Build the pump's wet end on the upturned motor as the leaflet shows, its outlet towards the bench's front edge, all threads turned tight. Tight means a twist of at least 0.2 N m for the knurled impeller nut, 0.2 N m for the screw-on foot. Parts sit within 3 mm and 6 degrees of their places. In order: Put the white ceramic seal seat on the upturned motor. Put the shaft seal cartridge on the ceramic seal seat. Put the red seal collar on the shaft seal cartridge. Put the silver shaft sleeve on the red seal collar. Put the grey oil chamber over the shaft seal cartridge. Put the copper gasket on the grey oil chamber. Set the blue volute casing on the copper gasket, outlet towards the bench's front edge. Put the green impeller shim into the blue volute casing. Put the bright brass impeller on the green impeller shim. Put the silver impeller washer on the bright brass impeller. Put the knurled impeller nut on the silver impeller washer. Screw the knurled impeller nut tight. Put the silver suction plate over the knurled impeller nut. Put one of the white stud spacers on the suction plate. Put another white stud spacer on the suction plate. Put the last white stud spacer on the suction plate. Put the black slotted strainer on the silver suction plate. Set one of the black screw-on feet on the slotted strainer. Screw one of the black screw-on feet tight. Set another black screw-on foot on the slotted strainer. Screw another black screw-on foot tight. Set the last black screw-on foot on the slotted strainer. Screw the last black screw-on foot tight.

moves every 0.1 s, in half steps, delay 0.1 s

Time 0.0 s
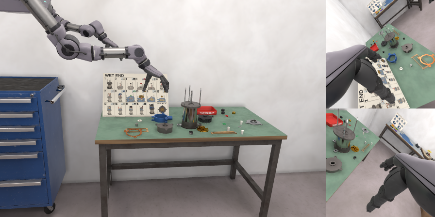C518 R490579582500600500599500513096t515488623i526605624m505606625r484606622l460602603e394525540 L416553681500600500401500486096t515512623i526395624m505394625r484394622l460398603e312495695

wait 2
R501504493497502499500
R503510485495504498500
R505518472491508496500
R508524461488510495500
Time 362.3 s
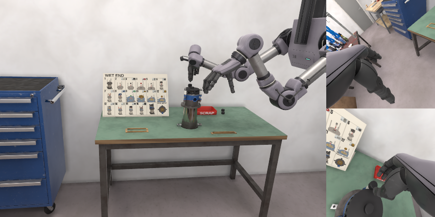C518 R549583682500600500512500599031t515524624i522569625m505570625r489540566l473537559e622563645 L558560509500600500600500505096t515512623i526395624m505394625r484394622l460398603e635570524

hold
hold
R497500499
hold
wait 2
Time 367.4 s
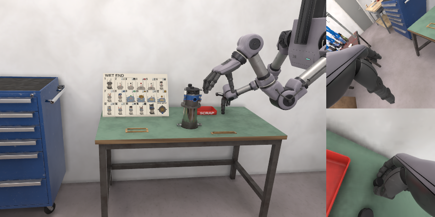C518 R632659760500600500521500598024t515527624i522567625m505565625r489540566l473537559e691575698 L558560509500600500600500505096t515512623i526395624m505394625r484394622l460398603e635570524

Rt500504500i500496500m500498500
Rt500499500i500496500m500500499
Rt500501500i500499500m500498499
R500502500t501512497i500496499m500493498r500500499l500501499
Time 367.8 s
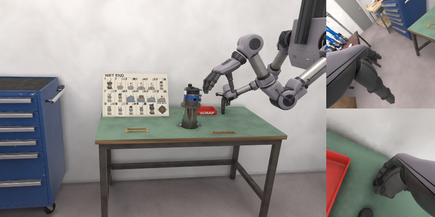C518 R632659760500600500521500598022t515527625i522563626m505563625r489540566l473537559e691575698 L558560509500600500600500505096t515512623i526395624m505394625r484394622l460398603e635570524

Rt503523493i499491497m500489496r500500497l500500498
Rt503530489i499487495m500487494l500500497
Rt503528489m500487494r500500497
Ri499486496m500486494r500500497l500500498
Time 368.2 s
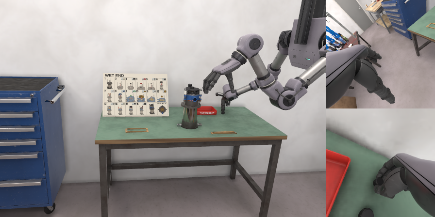C518 R632659760500600500521500598018t515529624i522563625m505562625r489540563l473537557e691575698 L558560509500600500600500505096t515512623i526395624m505394625r484394622l460398603e635570524

Ri499487496l500500498
Rt503527490r500500497l500500498
R500498500
R500490500i499486495r500501497l500501498
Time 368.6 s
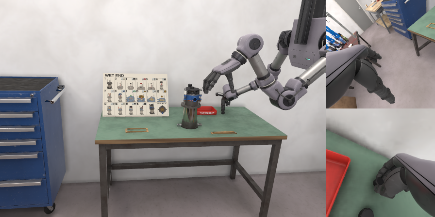C518 R632659760500600500521500598018t515530624i522563625m505562625r489540560l473537554e691575698 L558560509500600500600500505096t515512623i526395624m505394625r484394622l460398603e635570524

R500480500
R495464498500496500500
R485452490500490500500m500485493r500501498l500501498
R462446473500478500500
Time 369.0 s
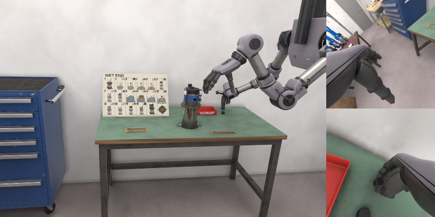C518 R631654760500600500519500598018t514530624i522563625m505562625r488541557l473538553e694573700 L558560509500600500600500505096t515512623i526395624m505394625r484394622l460398603e635570524

R444444455500468500500
R431442444499462498500
R426438440497460499500r500501500l500501499
R427438437498460501500
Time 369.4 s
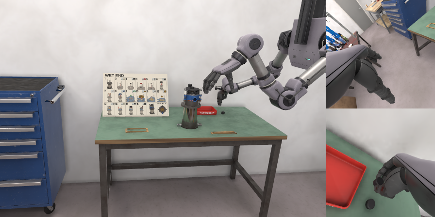C518 R620642751501600501496499600018t514530624i522563625m505562625r488542556l472539551e697569704 L558560509500600500600500505096t515512623i526395624m505394625r484394622l460398603e635570524

R427436437498460501500
R429436436500462500500
R430434438500462500500
R431432435500460500500
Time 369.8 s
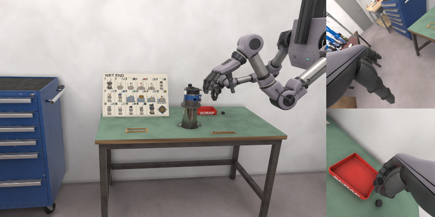C518 R605629738500600501469500595018t514530624i522563625m505562625r488543556l472540550e695568705 L558560509500600500600500505096t515512623i526395624m505394625r484394622l460398603e635570524

R433432436498460501500
R435432435498462501500
R436434437500462500500
R436432432500462500500
